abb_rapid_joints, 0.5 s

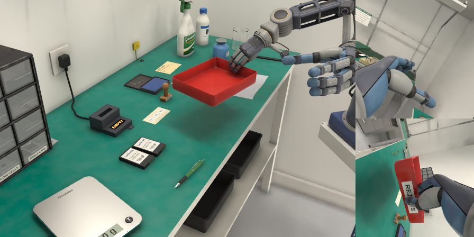R joints -49 -72 -102 119 -14 31 -111, 455 -491 150, 54 -17 -83, 69 65 31, 0, tips 13 32 104, 17 44 105, 4 43 105, -11 43 103. L joints -18 -2 13 143 64 -74 44, 618 74 426, 99 -14 -8, -15 -97 -19, 81, tips 13 10 103, 18 -89 104, 3 -89 105, -11 -90 102. Torso joints 580. Camera 949 533 669, -23 -81 -54, -96 27 1
T_ROB_R: MoveAbsJ [-49.1,-72.3,-101.6,119.1,-13.9,30.8,-110.8], vmax, fine, tool0;
T_ROB_R: g_MoveTo 0.0;
T_ROB_R: Set_thumb [13.1,32.1,104.3];
T_ROB_R: Set_index [16.7,43.7,105.2];
T_ROB_R: Set_middle [3.5,43.0,105.3];
T_ROB_R: Set_ring [-10.7,43.2,102.8];
T_ROB_L: MoveAbsJ [-18.5,-2.5,13.1,143.1,64.1,-73.5,44.2], vmax, fine, tool0;
T_ROB_L: g_MoveTo 80.6;
T_ROB_L: Set_thumb [12.6,10.3,103.3];
T_ROB_L: Set_index [17.8,-89.0,104.3];
T_ROB_L: Set_middle [3.4,-89.5,105.3];
T_ROB_L: Set_ring [-10.6,-90.1,102.1];
Set_torso [580.5];

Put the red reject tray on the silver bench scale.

T_ROB_R: MoveAbsJ [-46.1,-51.9,-91.0,140.1,-2.3,-3.3,-92.0], vmax, fine, tool0;
T_ROB_R: Set_thumb [14.6,48.8,97.5];
T_ROB_R: Set_index [16.9,35.8,102.3];
T_ROB_R: Set_middle [3.3,38.2,102.7];
T_ROB_R: Set_ring [-9.9,39.0,100.9];
T_ROB_L: MoveAbsJ [-18.5,-2.4,13.0,143.1,64.0,-73.5,44.2], vmax, fine, tool0;
